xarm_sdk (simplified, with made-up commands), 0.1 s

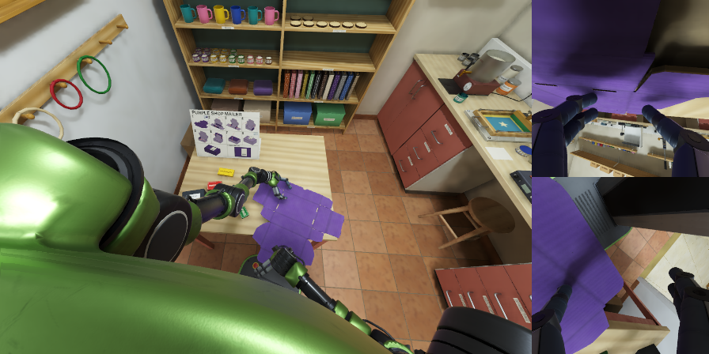R 165 42 843, -28 36 -89, -84 36 41, 126, tips 0 -76 144, 12 74 147, -12 74 147. L 553 81 824, -13 -79 -60, 99 -13 -4, 60, tips 0 39 145, 12 -40 146, -12 -38 147. Base. Camera 88 25 1772, 47 19 -86, 38 -93 0
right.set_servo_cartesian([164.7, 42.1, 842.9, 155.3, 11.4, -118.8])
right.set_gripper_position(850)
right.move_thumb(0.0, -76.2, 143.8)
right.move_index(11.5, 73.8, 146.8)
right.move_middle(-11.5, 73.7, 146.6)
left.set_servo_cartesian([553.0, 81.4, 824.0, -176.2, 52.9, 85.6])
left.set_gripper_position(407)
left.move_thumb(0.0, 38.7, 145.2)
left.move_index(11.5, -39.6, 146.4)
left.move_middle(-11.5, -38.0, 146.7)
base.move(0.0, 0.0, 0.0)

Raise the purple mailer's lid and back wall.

right.set_servo_cartesian([163.1, 41.7, 851.1, 153.7, 10.9, -119.0])
right.move_thumb(0.0, -74.2, 144.6)
right.move_index(11.5, 74.6, 146.8)
right.move_middle(-11.5, 73.5, 147.3)
left.set_servo_cartesian([549.6, 80.8, 814.3, -180.1, 52.2, 82.2])
left.set_gripper_position(307)
left.move_thumb(0.0, 39.6, 145.5)
left.move_index(11.5, -24.9, 146.5)
left.move_middle(-11.5, -38.3, 146.0)
base.move(-0.1, 0.1, 0.0)
